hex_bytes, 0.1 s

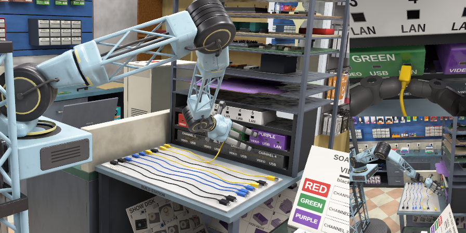R 249 452 1658, 59 40 70, 74 9 -67, 7, tips 0 -20 159, 30 95 176, 0 10 159, -30 94 177. Base. Camera 579, 1 23 97, 100 -3 0

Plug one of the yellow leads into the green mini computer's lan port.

80D7F4815800800800FFF8008008008008008008008008008008008007FC800801
